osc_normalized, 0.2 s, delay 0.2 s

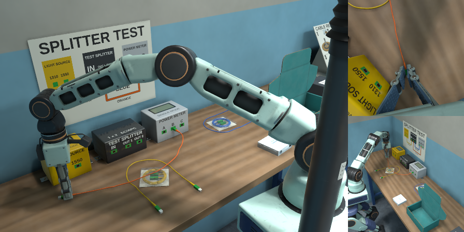R 460 500 20, 0 1 -100, -98 19 1, 8. Base. Camera -343 555 617, 79 -41 -45, -48 -88 -4

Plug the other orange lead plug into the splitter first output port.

[0.000, -0.009, 0.133, -0.001, -0.003, -0.014, 1.00, 0.000, 0.000, 0.000]
